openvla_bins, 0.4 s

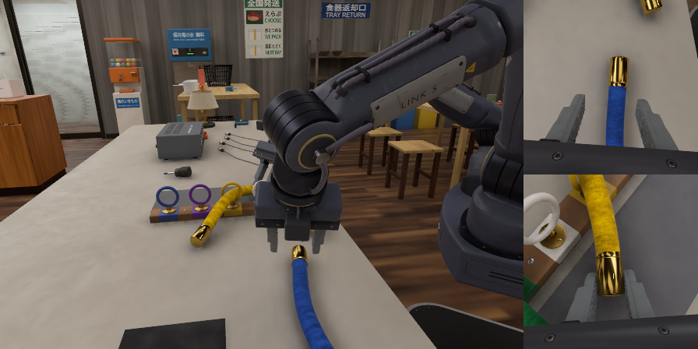R -2 35 851, -39 92 -9, -74 -25 62, 27. L 52 108 498, 4 70 72, 100 2 -8, 54. Camera 341, -2 -94 -33

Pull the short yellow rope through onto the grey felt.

134 130 131 124 142 123 3 129 129 126 128 130 127 126
